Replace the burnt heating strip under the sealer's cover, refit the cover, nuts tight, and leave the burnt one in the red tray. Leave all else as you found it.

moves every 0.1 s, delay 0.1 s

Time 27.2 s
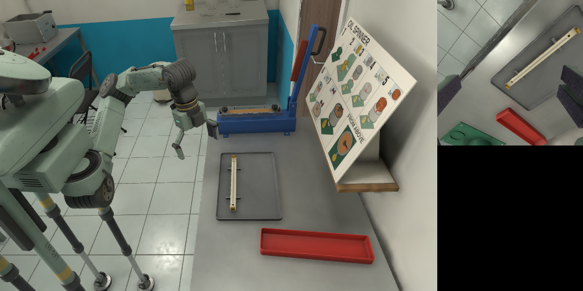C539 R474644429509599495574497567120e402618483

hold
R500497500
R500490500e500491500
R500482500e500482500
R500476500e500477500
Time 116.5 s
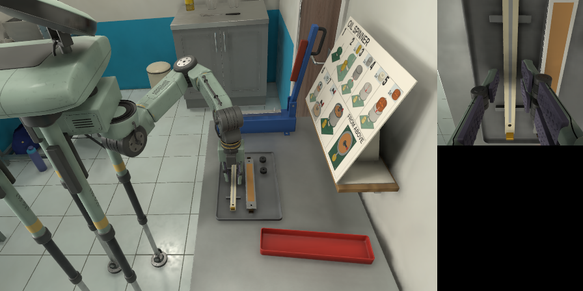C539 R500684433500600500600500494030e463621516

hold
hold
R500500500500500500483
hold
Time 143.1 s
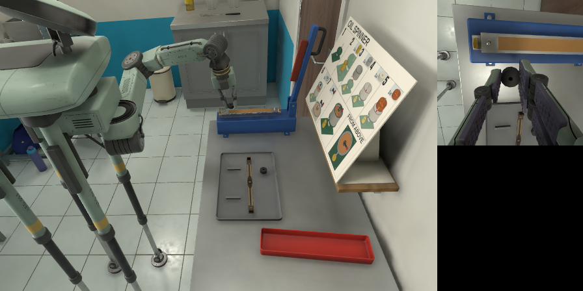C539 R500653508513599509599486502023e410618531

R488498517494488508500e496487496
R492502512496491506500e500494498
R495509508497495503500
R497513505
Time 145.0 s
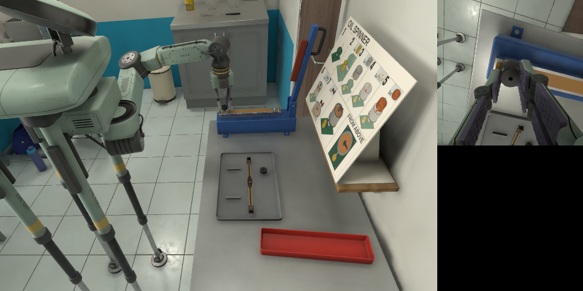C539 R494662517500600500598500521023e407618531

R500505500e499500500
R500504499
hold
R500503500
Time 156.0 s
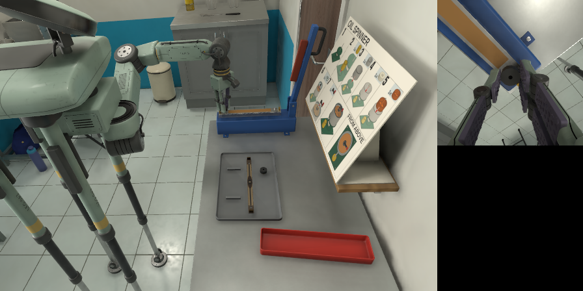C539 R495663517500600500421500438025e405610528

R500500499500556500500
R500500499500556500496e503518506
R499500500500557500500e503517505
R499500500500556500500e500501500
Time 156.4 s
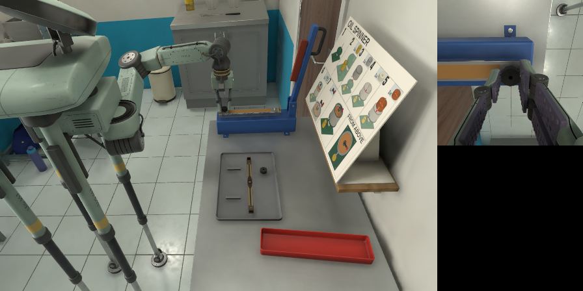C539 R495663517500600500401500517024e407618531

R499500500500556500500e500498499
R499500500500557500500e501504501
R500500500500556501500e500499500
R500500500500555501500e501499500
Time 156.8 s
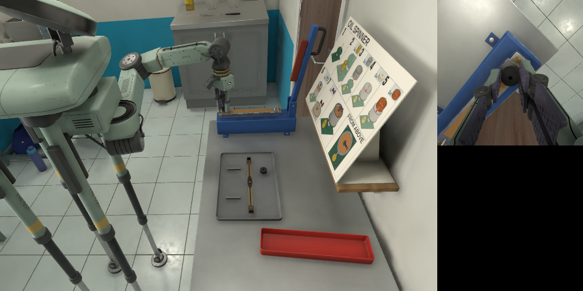C539 R495663517500600500446500584024e407620531

R500500500500556500500e500500500
R500500500500556500500e499499500
R500500500500557500500e501504501
R500500500500556500500e499500500
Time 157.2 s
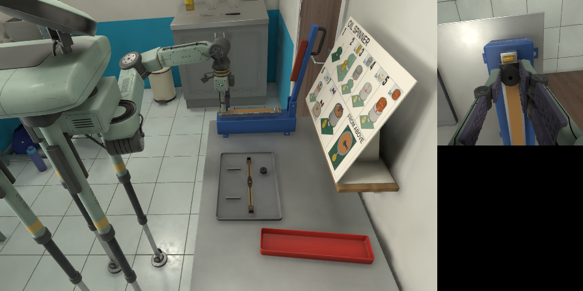C539 R495663517500600500526500597024e407619531

R500500500500556500500e499500500
R500500500500557500500e499496499
R500500500500557500500e499497499
R500500500500557500500e501504501
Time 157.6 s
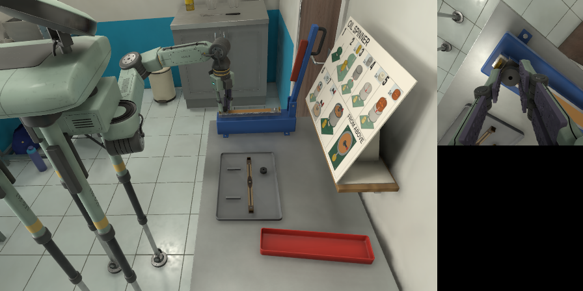C539 R495663517500600500589500546024e407619531

R500500500500556500500e500500500
R500500500500556500500e500499500
R500500500500557500500e500503501
R500500500500556500500e499498499
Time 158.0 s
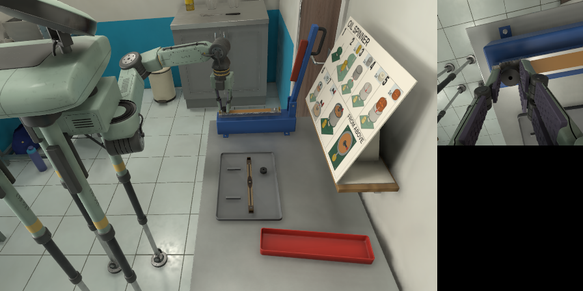C539 R495663517500600500594500465024e407619531

R500500500500556500500e500501500
R500500500500556500500e503511503
R500500500500557500500e504515504
R500500499499552500500
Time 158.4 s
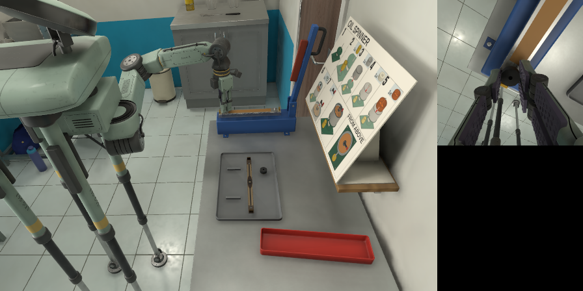C539 R495663517500600500537500407024e407621532

R500500499499533500500
R500500499500512500500
hold
hold
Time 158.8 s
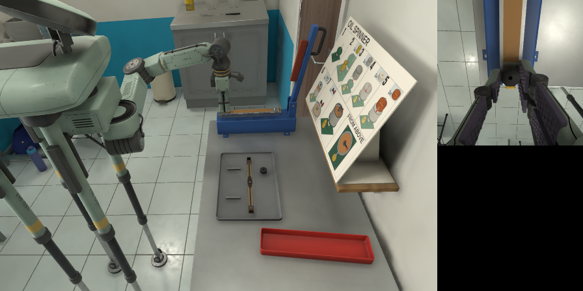C539 R495663517500600500498500400024e409626533

R499500500500477500510e496491498
R499500500500454500509e495483496
R500500500500443500500
R500500500500443500500e497484496
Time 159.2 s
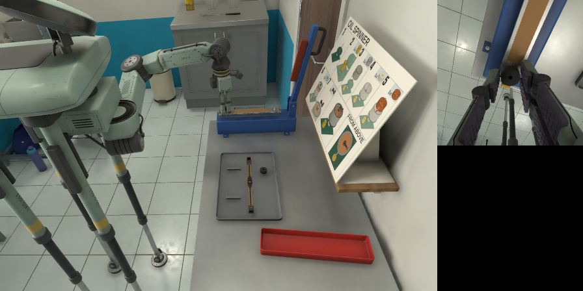C539 R494663517500600500539500408031e408622532

R500500500499443500500e496482495
R500500500500443500500
R500500500500444500500e496482494
R500500500500444500500
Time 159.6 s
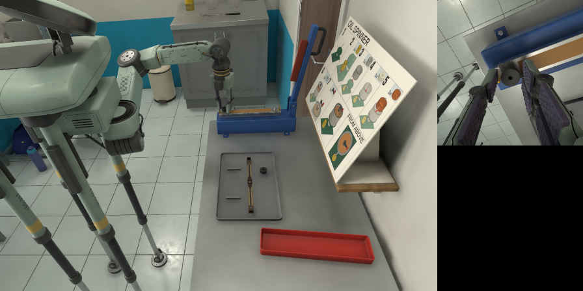C539 R495663517500600500595500468033e406616530

R500499500500443500500
R500500500500443500500e499495498
R500500500500443500500
R500500500500445500500e499500500
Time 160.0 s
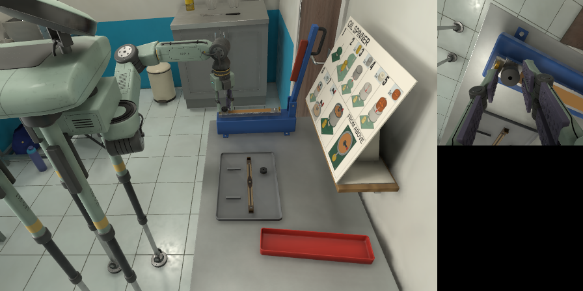C539 R495663517500600500587500549033e405610528

R500499500500444500500
R500500500500443500500e500505502
R500500500500444500500
R500500500500444500500e500500500
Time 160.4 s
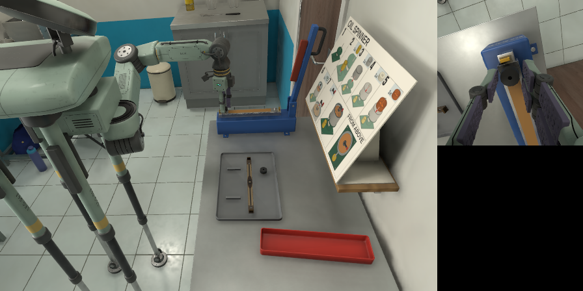C539 R495663517500600500522500597033e405610528

R500500500500444500500e500498499
R500500500500444500500e500502501
R500500500500444500500e500500500
R500500500500444500500e500497499
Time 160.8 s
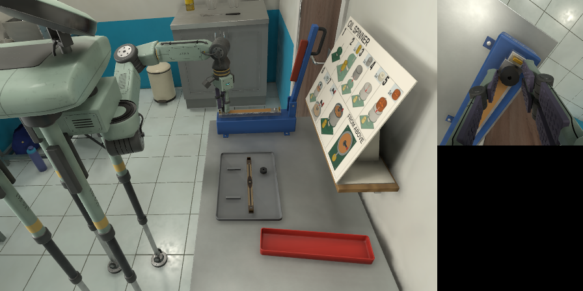C539 R495663517500600500443500582033e405610528

R500500500500444500500e500501500
R500500500500443500500e500501500
R500500500500444500500e500503501
R500499500500443500500
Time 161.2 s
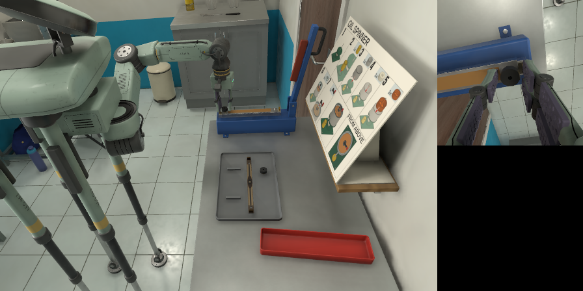C539 R495663517500600500401500513033e405610528

R500500500500444500500e500501501
R500500500500444500500
R500500500500444500500
R500500500500452500488e500499499
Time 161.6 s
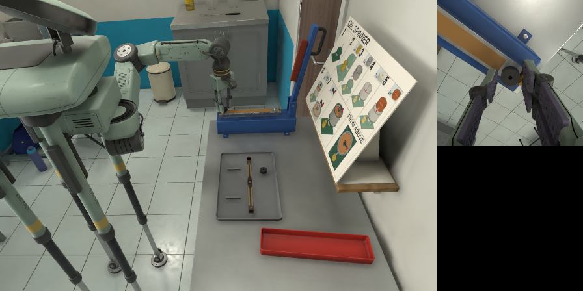C539 R495663517500600500423500436033e405609528

R500500500500489500500
R500501500500531500500
R500500500500552500500
R500500500500557500500
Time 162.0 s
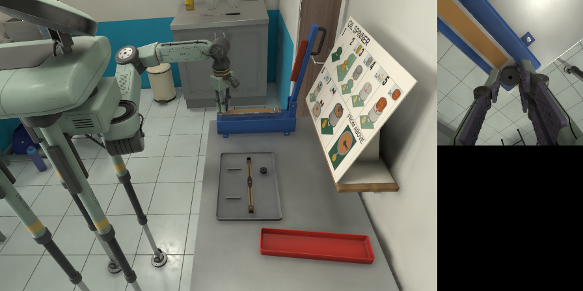C539 R495663517500600500421500438024e406612529

R500500500500556500500e504519506
R500500500500557500500e502510503
R500500500500556500500e500499500
R500500500500555500500e500500500
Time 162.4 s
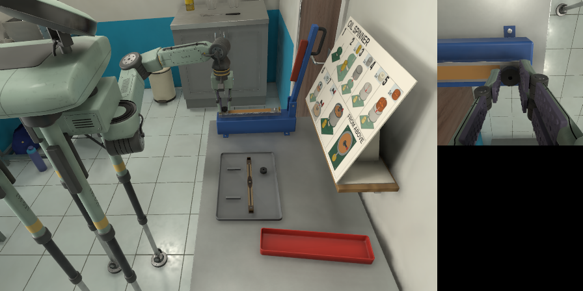C539 R495663517500600500402500518024e407619531

R500500500500555500500e500500500
R500500500500557500500e500500500
R500500500500556500500e500500500
R500500500500556500500e499496499
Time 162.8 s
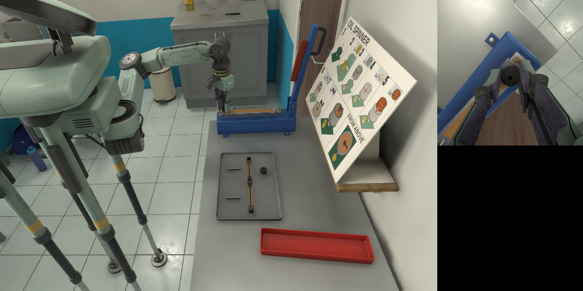C539 R495663517500600500445500584024e407619531

R500500500500557500500e500501500
R500500500500557500500e500500500
R500500500500557500500e500500500
R500500500500556500500e501504501
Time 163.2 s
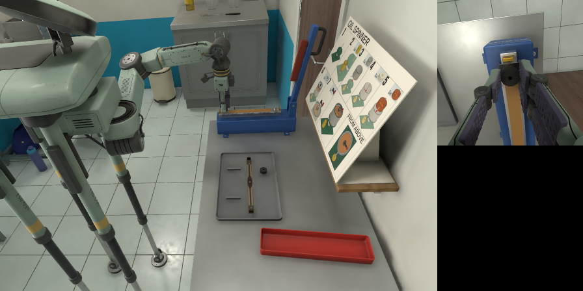C539 R495663517500600500526500596024e407619531

R500500500500555500500e500497499
R500500500500555500500e499499500
R500500500500557500500e501503501
R500500500500557500500e500500500
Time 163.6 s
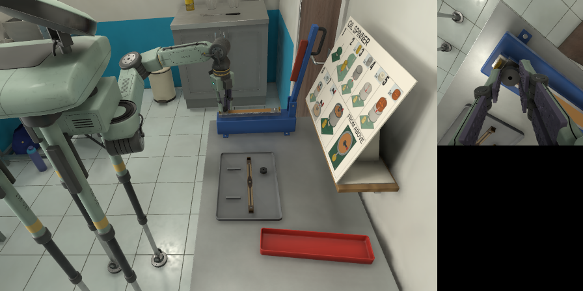C539 R495663517500600500589500546024e407619531

R500500500500557500500e500501500
R500500500500556500500e499496499
R500500499500555500500e499497499
R500500499500557500500e500503501
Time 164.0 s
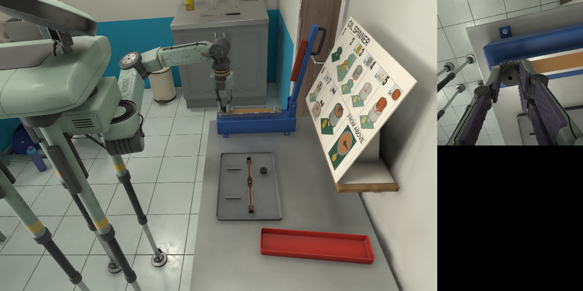C539 R495663517500600500594500466024e407619531

R500500500500556500500e500500500
R500500500499557500500e500503501
R499500500500556500500e503509502
R499500500500552500500
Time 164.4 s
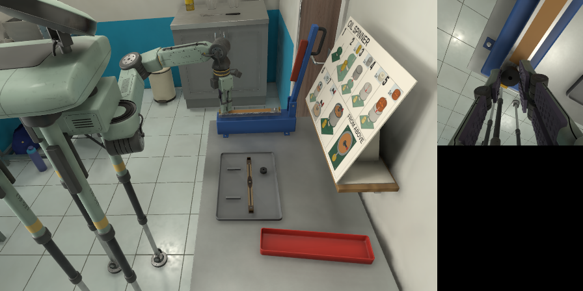C539 R495663517500600500537500407024e407619531

R499500500500534500500
hold
hold
hold
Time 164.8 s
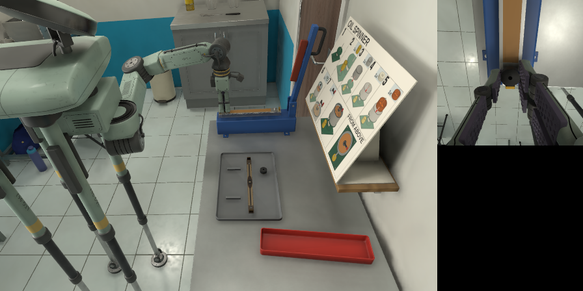C539 R495663517501600500498500400024e408624533

R499500500500477501510e498490498
R499500500500453501509e497483496
R500500500500444500500e496482495
R501500500500443500500
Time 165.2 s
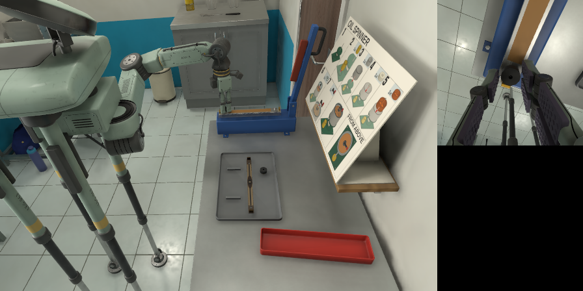C539 R495663517500600500550500413033e407619531

R500499500500444500500e496483495
R500499500500443500500e495480494
R500500500500444500500e496480493
R500500500500443500500
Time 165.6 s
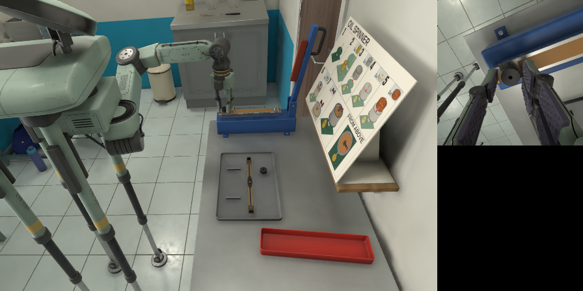C539 R495663517500600500595500468033e406613530

R500500500500444500500e498498499
R500500500500444500500
R500500500500444500500e500503501
R500499500500444500500
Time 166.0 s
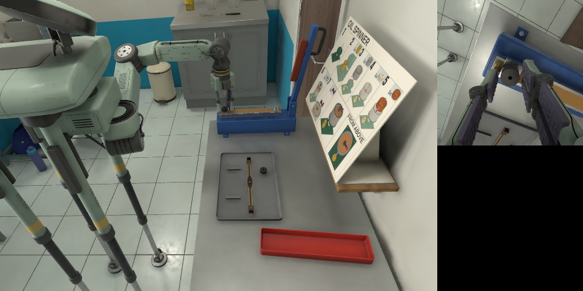C539 R495663517500600500587500549033e405609528

R500500500500444500500e500502501
R500500500500443500500
R500500499500443500500e500503501
R500500500500444500500
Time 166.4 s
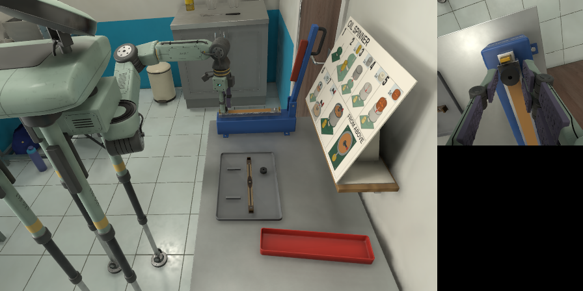C539 R495663517500600500522500598033e405609528

R500500500500445500500e500501500
R500500500500444500500e500500500
R500500500500443500500e501502501
R500500500500443500500e501501501
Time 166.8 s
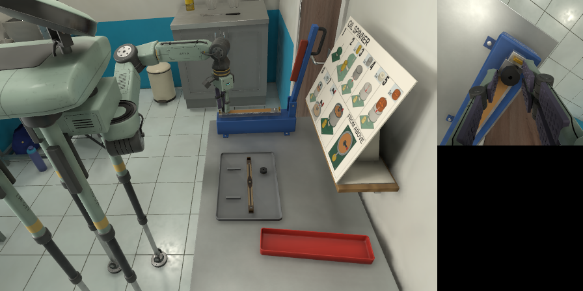C539 R495663517500600500443500582033e405610528

R500500500500443500500
R500500500500453500488e501503501
R500500500500490500500
R500500500500532500500
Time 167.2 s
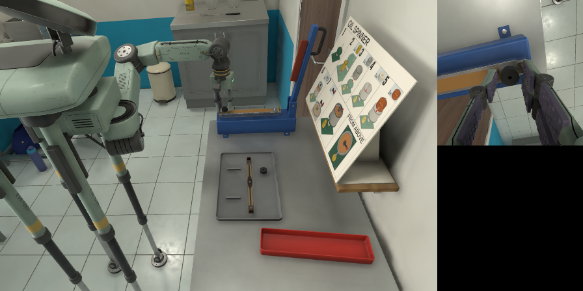C539 R495663517500600500403500525032e405610528

R500500500500553500500e504518506
R499500500500555501500
R499500500500557500500e504517505
R499500500500556500496e500503501
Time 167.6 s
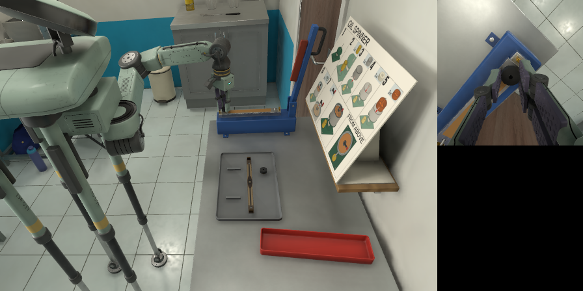C539 R495663517500600500446500584024e407618531

R499500500500556500500e500500500
R499500501500557500500e501501500
R500500501500556500500e500497499
R500500501500556500500e500500500
